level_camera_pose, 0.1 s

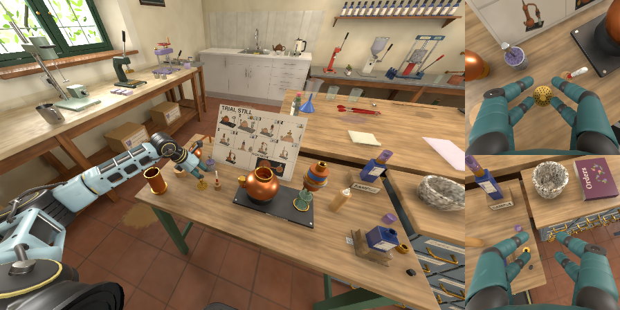R 626 360 150, 33 82 46, 81 0 -58, 39, tips 19 -28 131, 19 28 131, -19 28 131, -19 -28 131. L -133 490 462, 38 87 32, 64 1 -77, 26, tips 19 21 131, 19 -21 131, -19 -21 131, -19 21 131. Base. Head 16 41. Camera 588, 0 66 75, 100 0 0
R656590287533582546581500442039t500500500i500500500m500500500r500500500 L467623366538587532564501423026t500500500i500500500m500500500r500500500 B500500500 E500500

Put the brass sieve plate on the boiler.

L467626366538587532564500424026
